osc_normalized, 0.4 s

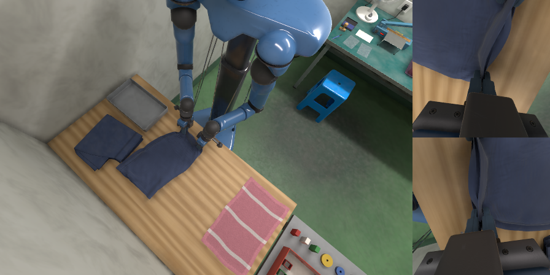R 330 0 45, 24 11 -97, 97 0 24, 10. L 345 134 45, 24 -11 -96, -97 0 -24, 6. Base. Camera 672 341 1178, -32 -18 -93, -64 77 8

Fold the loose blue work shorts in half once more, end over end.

[0.145, 0.002, 0.252, -0.005, -0.145, -0.009, 0.87, 0.140, 0.001, 0.246, -0.005, -0.132, 0.001, 0.91, 0.000, 0.000, 0.000]
